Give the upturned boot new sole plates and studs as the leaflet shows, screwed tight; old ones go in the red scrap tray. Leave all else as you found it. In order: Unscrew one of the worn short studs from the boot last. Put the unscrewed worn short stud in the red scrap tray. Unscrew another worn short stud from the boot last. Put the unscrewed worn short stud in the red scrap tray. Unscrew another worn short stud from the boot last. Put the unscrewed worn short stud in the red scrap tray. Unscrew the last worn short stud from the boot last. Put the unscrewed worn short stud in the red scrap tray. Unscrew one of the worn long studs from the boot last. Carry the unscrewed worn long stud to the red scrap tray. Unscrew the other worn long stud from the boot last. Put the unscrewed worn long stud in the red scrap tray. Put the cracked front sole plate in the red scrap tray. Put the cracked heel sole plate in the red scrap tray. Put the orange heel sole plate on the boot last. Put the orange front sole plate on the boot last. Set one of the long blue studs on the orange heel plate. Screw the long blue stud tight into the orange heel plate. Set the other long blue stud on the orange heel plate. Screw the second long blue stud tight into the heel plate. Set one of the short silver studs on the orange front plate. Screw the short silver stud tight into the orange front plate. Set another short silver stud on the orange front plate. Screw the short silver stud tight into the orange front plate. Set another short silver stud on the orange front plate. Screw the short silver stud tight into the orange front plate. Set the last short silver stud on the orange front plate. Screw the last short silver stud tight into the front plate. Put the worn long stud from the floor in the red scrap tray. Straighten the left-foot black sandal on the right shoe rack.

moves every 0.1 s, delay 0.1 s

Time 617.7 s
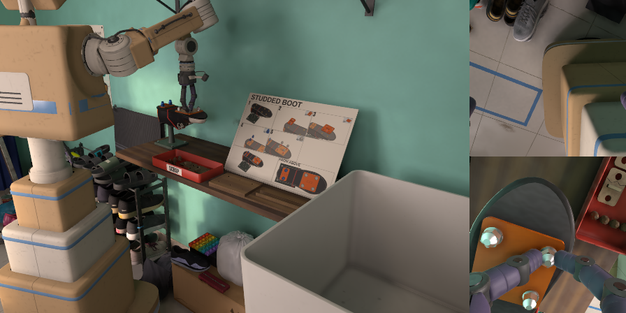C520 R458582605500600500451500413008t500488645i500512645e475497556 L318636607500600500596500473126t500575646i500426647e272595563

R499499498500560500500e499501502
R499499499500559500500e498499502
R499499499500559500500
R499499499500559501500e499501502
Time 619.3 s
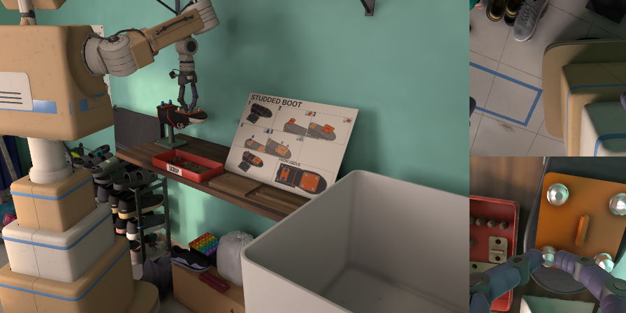C520 R458582605500600500559500581008t500488645i500512646e476498556 L318636607500600500596500473126t500575646i500426647e272595563

hold
Rt500515494i500478489
R499497499500499500500t500505498i500492497
R499496499500496500500t500499500i500501500
R499497499500489500500t500497500i500503500
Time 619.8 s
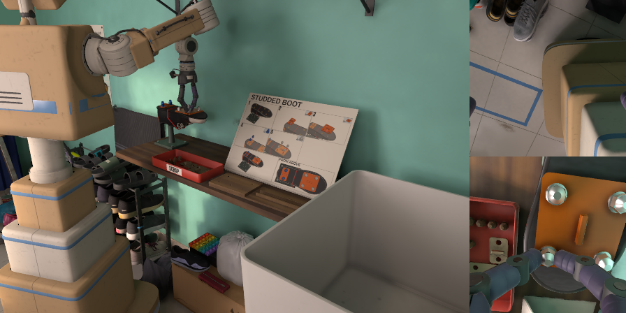C520 R458582605500600500558500581009t500487646i500513646e476498556 L318636607500600500596500473126t500575646i500426647e272595563

R499498499500471500500
R499499499500453499500t500498499e495493502
R499500499500443499500i500501500
R499500499500441500500
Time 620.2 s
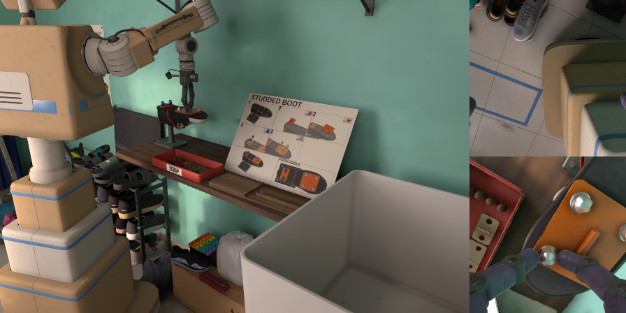C520 R458582605500600500523500597015t500484646i500516646e475497556 L318636607500600500596500473126t500575646i500426647e272595563

R499500499500442500500e495493501
R500499499500442500500t500499501i500501500
R499498499500442500500
R499498499500441500500t500498501i500502501
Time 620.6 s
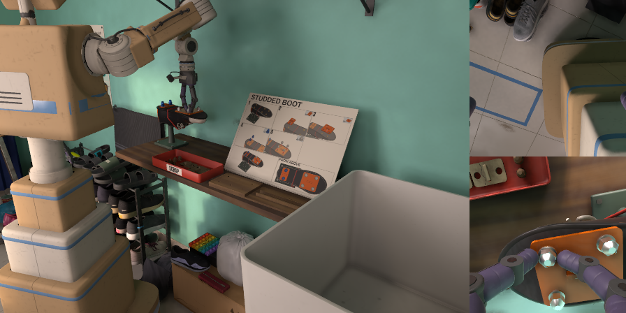C520 R458582605500600500441500581016t500483645i500516646e474494556 L318636607500600500596500473126t500575646i500426647e272595563

R499498499500442500500i500501500e498499502
R500499499500441500500i500501500
R500499499500441500500e500503502
R499499499500442499500
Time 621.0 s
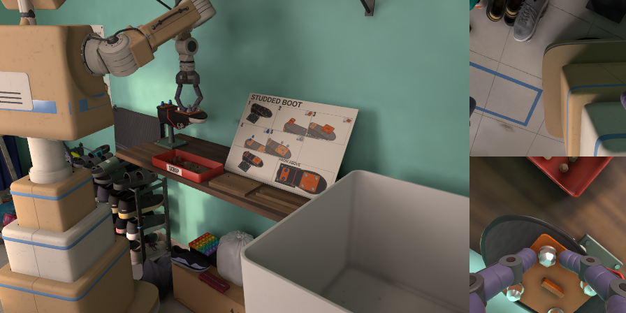C520 R458582605500600500400500497019t500482646i500517646e473493556 L318636607500600500596500473126t500575646i500426647e272595563

R499499499500441500500e499501502
R499498499501441500500
R499498499501441500500e500501501
R499499499500441500500
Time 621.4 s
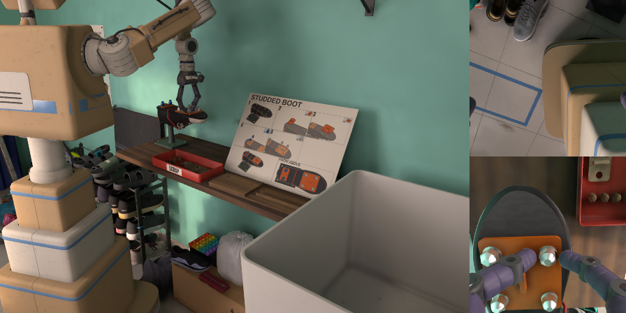C520 R458582605500600500437500422020t500482646i500518646e473493556 L318636607500600500596500473126t500575646i500426647e272595563

R499499499500442500500
R499498499500443499500e500503502
R499498499501442500500
R500499499500441500500
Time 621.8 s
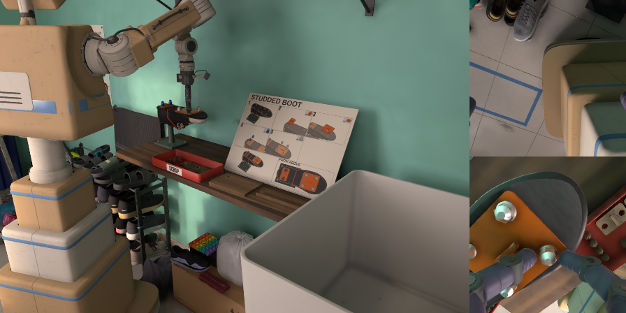C520 R458582605500600500517500402020t500482646i500518646e473493556 L318636607500600500596500473126t500575646i500426647e272595563

R499499499500441500500e499500501
R499499499500442500500
R500499499500442500500e501503501
R500498499501444500500
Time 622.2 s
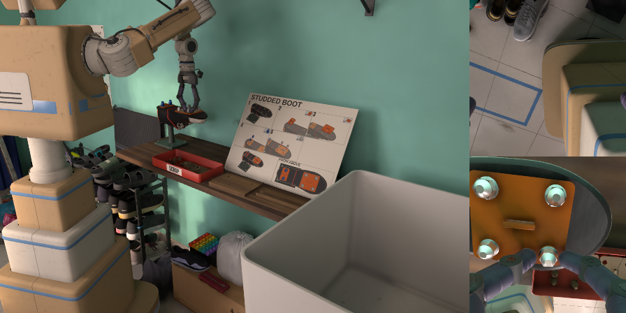C520 R458583605500600500580500440020t500482646i500518646e473493556 L318636607500600500596500473126t500575646i500426647e272595563

R499499499500465500500
R499498499500486500500
hold
hold
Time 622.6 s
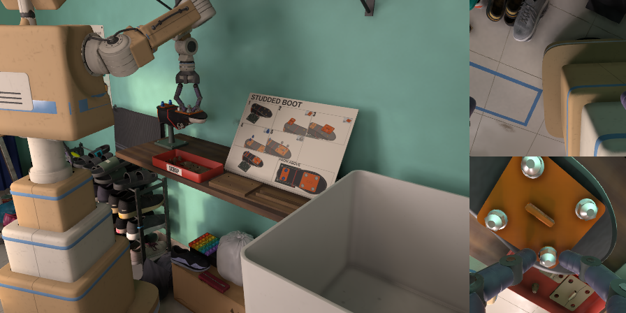C520 R458582605500600500599500490020t500482646i500518646e473493556 L318636607500600500596500473126t500575646i500426647e272595563

Rt500505500i500496500
R499499499
Rt500505500i500496500
Rt500505500i500496500
Rt500499500i500498500
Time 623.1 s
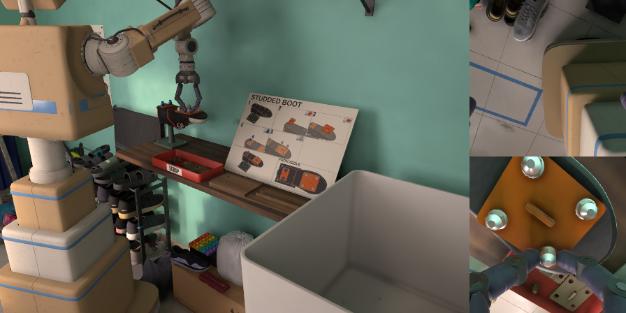C520 R458583605500600500599500489011t500486646i500514647e473493556 L318636607500600500596500473126t500575646i500426647e272595563

Rt500507497i500490496
Rt500514493i500480490
Rt500520490i500473485
R499498499500504500500
R499498499500525500500i500474487
R499498499500546500500
R499498499500558500500
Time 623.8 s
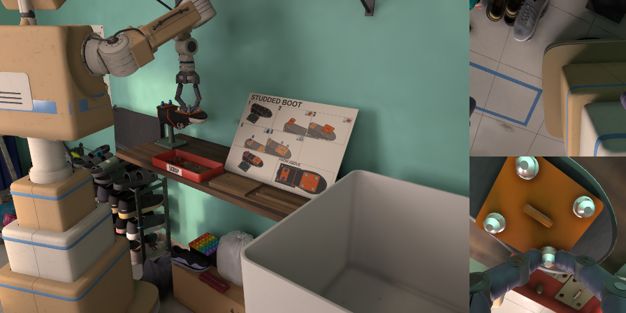C520 R458583605500600500597500475008t500488645i500512646e473493556 L318636607500600500596500473126t500575646i500426647e272595563

R499498498500560500500
R499498498500559499500
R499498499500559499500e499501502
R499498499500559500500e497498502
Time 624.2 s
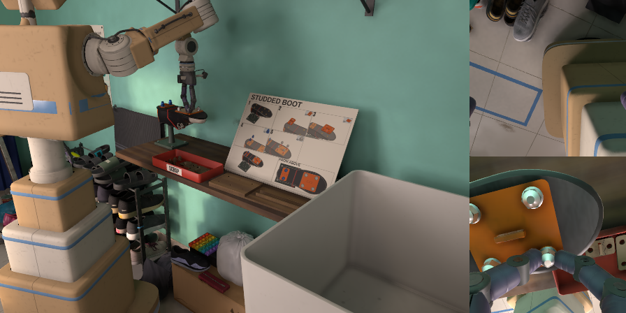C520 R458583605500600500545500411008t500488645i500512646e475497556 L318636607500600500596500473126t500575646i500426647e272595563

R499498499500559500500
R499498499500560500500e499500502
R499498499500559500500
R499498498500560500500e499501502
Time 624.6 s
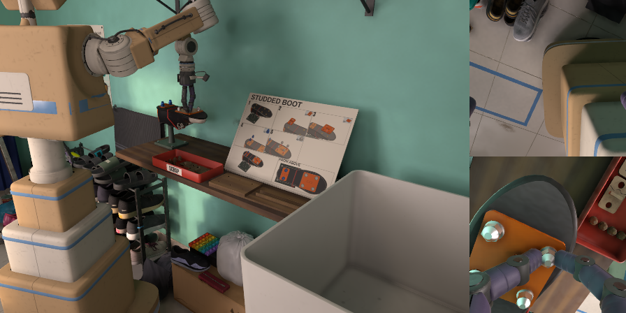C520 R458583605500600500460500408008t500488645i500512646e475497556 L318636607500600500596500473126t500575646i500426647e272595563

R499498499500559500500e497497501
R499498499500560500500
R499498499500559500500e499500501
R499498499500560500500e498499502
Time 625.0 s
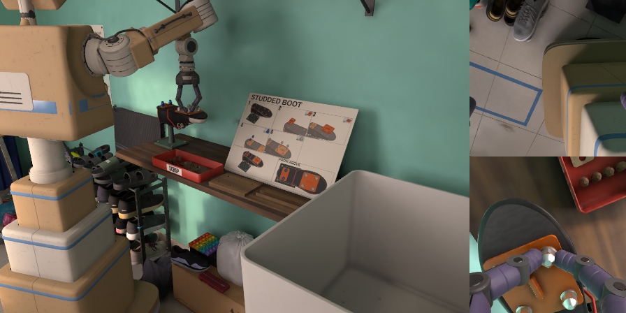C520 R458583605500600500404500471008t500488645i500512646e475497556 L318636607500600500596500473126t500575646i500426647e272595563

R499498499500558500500
R499498499500559500500e499500501
R499498499500560500500
R499498499500559500500e500501501
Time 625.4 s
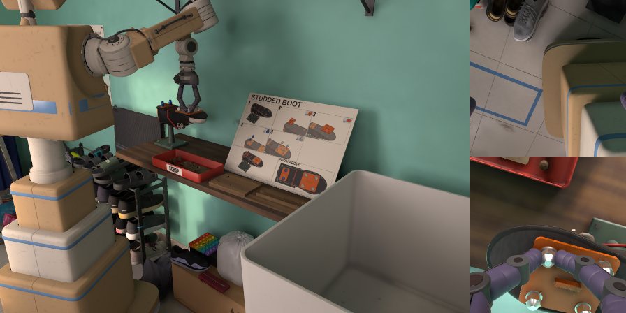C520 R458583605500600500417500555008t500488645i500512646e475497556 L318636607500600500596500473126t500575646i500426647e272595563

R499498499500560500500e498497501
R499498499500560500500
R499498499500558500500
R499498499500559500500e500502501
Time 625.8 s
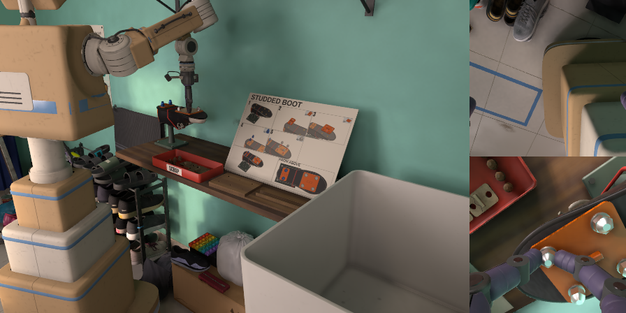C520 R458583605500600500489500599008t500488645i500512646e475497556 L318636607500600500596500473126t500575646i500426647e272595563

R499498499500555500500e498496500
R499498499500535500500
R499498499500514500500
hold
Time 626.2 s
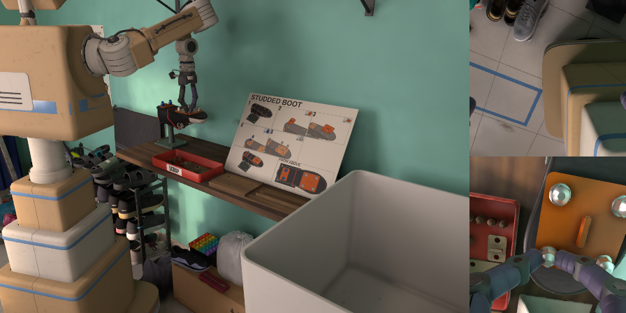C520 R458583605500600500557500582008t500488645i500512646e475497556 L318636607500600500596500473126t500575646i500426647e272595563

hold
Rt500514494i500480491
R499498499500499500500t500505498i500493497
R499498499500496500500t500499500i500501500
R499498499500489500500t500497500i500503500
